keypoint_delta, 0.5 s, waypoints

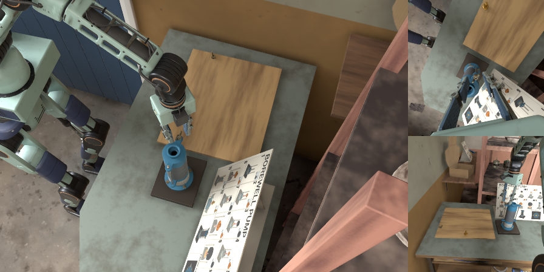R -92 1000 511, 0 100 0, 89 0 45, 40. Base. Camera 2054, -2 89 45, 100 2 0

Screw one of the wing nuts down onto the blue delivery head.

R500500500551500467450500532 B500500500
